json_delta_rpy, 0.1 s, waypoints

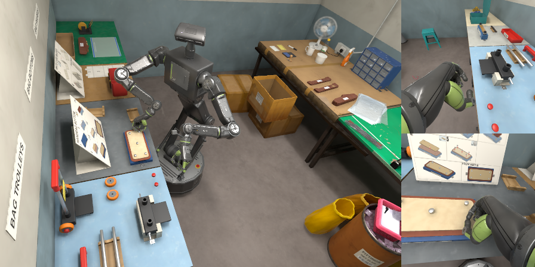R 405 -49 44, 35 29 -89, 64 -77 0, 0, tips 18 36 105, 19 52 107, 6 43 74, -10 41 66, -21 39 59. L 518 392 174, 56 -16 -82, -27 -96 1, 13, tips 18 -27 106, 17 -67 107, 6 -43 74, -10 -40 66, -21 -39 60. Base. Camera 1219 944 1332, -61 -38 -70, -64 76 15

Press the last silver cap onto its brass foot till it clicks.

{"right": {"position": {"x": -0.9, "y": -1.4, "z": -15.6}, "rotation": {"roll": -0.2, "pitch": 0.4, "yaw": 0.0}, "thumb": {"thumb_x": -0.4, "thumb_y": 3.7, "thumb_z": 1.1}, "index": {"index_x": -0.2, "index_y": -0.9, "index_z": 0.5}, "middle": {"middle_x": -0.1, "middle_y": 0.2, "middle_z": 0.5}, "ring": {"ring_x": -0.1, "ring_y": -0.6, "ring_z": -0.6}, "little": {"little_x": -0.6, "little_y": 0.0, "little_z": 0.6}}, "left": {"position": {"x": 0.5, "y": -0.2, "z": -0.3}, "rotation": {"roll": 0.1, "pitch": 0.0, "yaw": 0.0}, "thumb": {"thumb_x": -0.1, "thumb_y": 0.0, "thumb_z": 0.0}, "index": {"index_x": 0.0, "index_y": 0.2, "index_z": -0.1}, "middle": {"middle_x": 0.0, "middle_y": 0.0, "middle_z": 0.1}, "ring": {"ring_x": 0.0, "ring_y": -0.1, "ring_z": 0.1}, "little": {"little_x": 0.2, "little_y": 0.0, "little_z": 0.0}}, "base": {"forward": -0.4, "left": -0.6, "turn_left": 0.0}}
